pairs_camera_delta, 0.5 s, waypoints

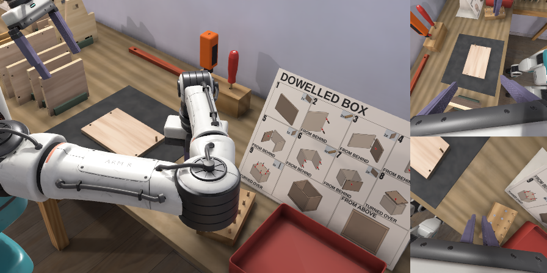R -19 98 1010, -1 75 66, 99 11 -11, 18. L -381 -200 1146, 40 78 48, -32 61 -72, 128. Base. Camera 812, 1 -76 -65

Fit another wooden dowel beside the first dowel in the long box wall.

R: position x=+48 y=+69 z=-70 rotation rx=-0.6 ry=-0.3 rz=+0.4 | L: position x=+0 y=+0 z=+0 rotation rx=+0.1 ry=+0.0 rz=+0.0 | base forward=+0 left=+0 turn_left=+0.0
